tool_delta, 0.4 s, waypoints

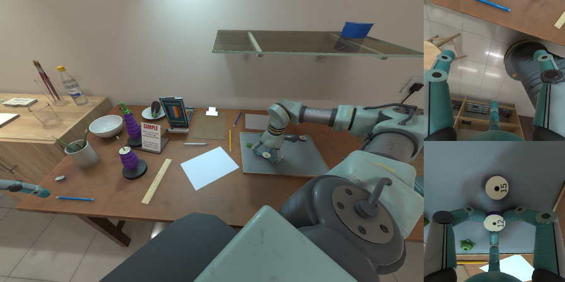R 246 540 472, 0 100 0, -58 0 -82, 34, tips 0 -25 132, 22 12 131, -22 12 131. L -451 336 128, 0 100 0, 75 0 66, 142, tips 0 82 147, 71 -41 147, -71 -41 147. Base. Head -41 43. Camera 547, 0 68 73, 100 0 0

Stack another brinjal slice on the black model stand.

R491511444500500500485t500503498i495497497m505497497 L500500500500500500500 B500500500
